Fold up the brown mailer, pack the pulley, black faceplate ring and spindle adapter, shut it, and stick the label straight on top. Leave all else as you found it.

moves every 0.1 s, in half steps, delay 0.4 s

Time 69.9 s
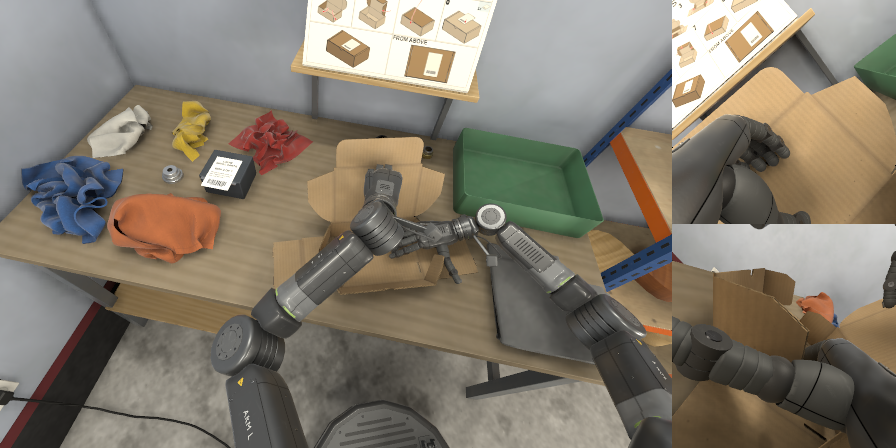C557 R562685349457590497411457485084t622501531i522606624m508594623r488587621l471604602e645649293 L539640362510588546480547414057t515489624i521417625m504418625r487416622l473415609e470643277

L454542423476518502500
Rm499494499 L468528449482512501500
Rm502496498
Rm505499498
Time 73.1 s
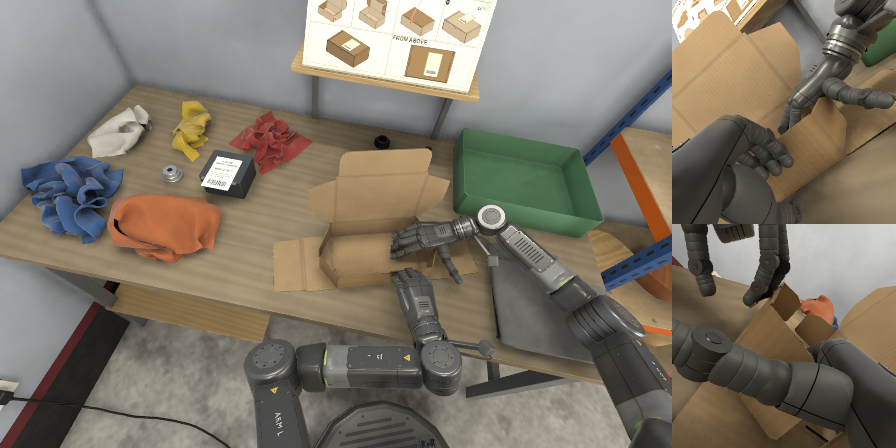C557 R562685348456590496411456485084t622501531i521604625m501596627r487587621l471604602e645650293 L555672319497587550505550414031t515476624i521430625m504431625r487429622l473427609e481661271

R494528501512490510500m505499499 Lr501499500
Rm502501501 Lm500491502
Rm498501502
Rm494500502 Lm501490502
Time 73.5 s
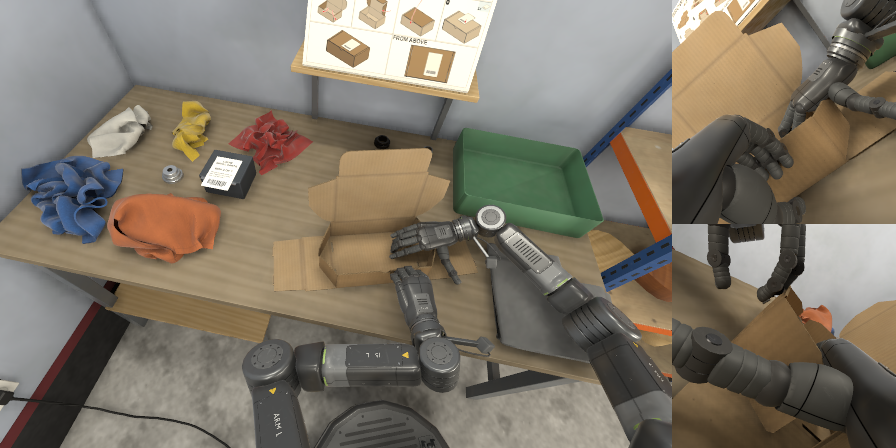C557 R562686349452588502414454477084t621501531i521604625m503594625r487587621l471604602e644652293 L555672320497586550505550414029t515476624i521430625m504435624r487430622l473427609e481661271

Rm494500502 Lm501489502
Rt501504502m494500501
Rt502514508m499500500 Lm500489503
Rt502518509m502500499 Lm500488503r499500500
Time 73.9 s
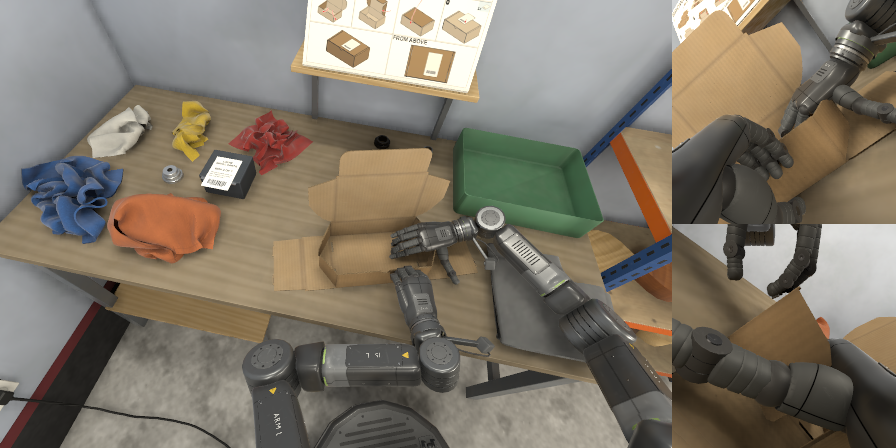C557 R561686351447584509418452468084t621501531i522604625m508594624r487587621l471604602e643653292 L555672320497586550506550414029t515476624i521430625m504434624r488430622l473427609e481661271

Rt500518509
Rt496527512 Lm501488502
Rt494526514
Rt491526513
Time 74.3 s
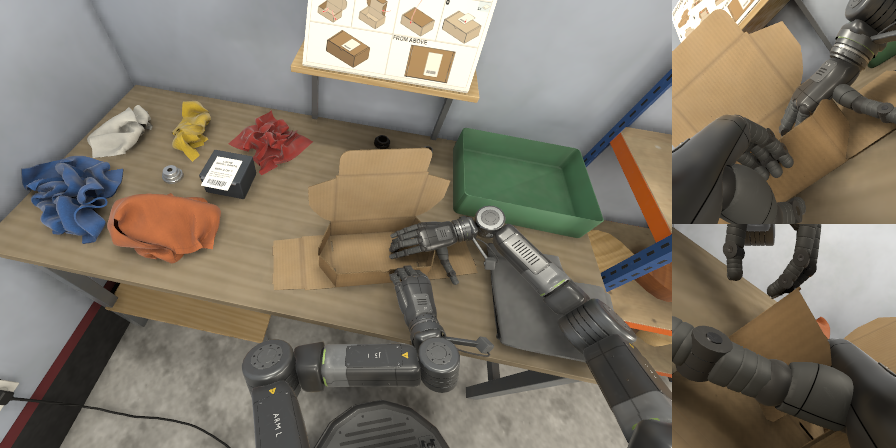C557 R561686351447585508418452468082t622502532i521604625m501595626r487587621l471604602e643653292 L555672320497586550506550414030t515476624i521430625m504433624r488429622l473427609e480661270

Rt488525512 Lm501488502
Rt486524511l501500501
Rt488519508
Rt490515505l501500500
